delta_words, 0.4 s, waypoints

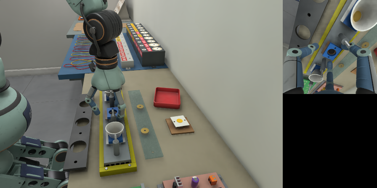R -91 356 482, 0 100 -1, 98 0 19, 68, tips 0 -42 147, 36 21 147, -36 21 147. Base. Camera 414, 1 52 85, 100 -1 0

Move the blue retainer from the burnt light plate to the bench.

R down 5 close 1t500502500i498499500m502499500 B500500500
